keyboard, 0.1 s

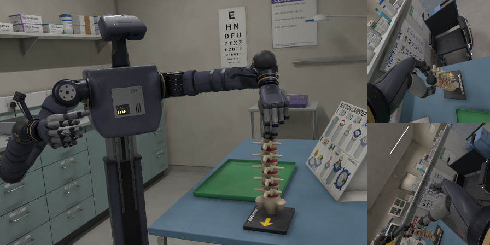R -276 139 960, 98 -17 1, 3 9 -100, 96, tips 15 -12 123, 21 106 124, 4 106 125, -13 107 122, -28 104 102. L 228 230 1062, 0 100 1, 2 -1 100, 35, tips 15 -22 124, 24 -71 125, 7 -72 126, -10 -40 66, -21 -39 60. Camera 492, -1 17 99, 100 7 0

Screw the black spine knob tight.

L> a1 q10 x1
